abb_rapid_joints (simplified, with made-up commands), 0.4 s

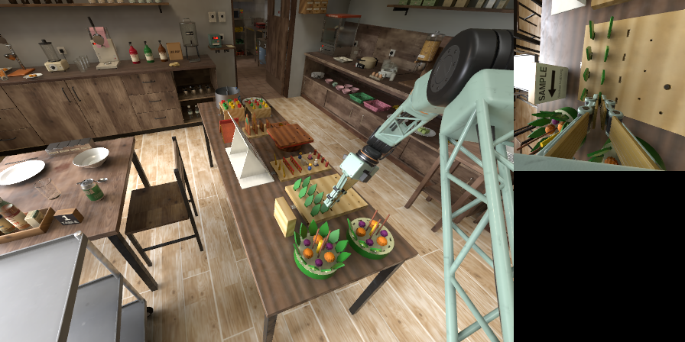R joints -18 57 82 25 61 -54, 766 373 63, -39 27 -88, 73 -50 -47, 5. Torso joints 153. Base. Camera 48 260 788, 62 45 -64, 59 -80 0
MoveAbsJ [-18.1,57.4,82.0,25.2,60.9,-54.0], v10, fine, tool0;
g_MoveTo 4.6;
Set_torso [153.1];
Set_base [0.0,0.0,0.0];

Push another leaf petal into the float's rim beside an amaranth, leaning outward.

MoveAbsJ [-18.1,56.4,82.0,24.9,61.9,-53.7], v40, fine, tool0;
g_MoveTo 5.8;
Set_base [-0.1,0.1,0.0];
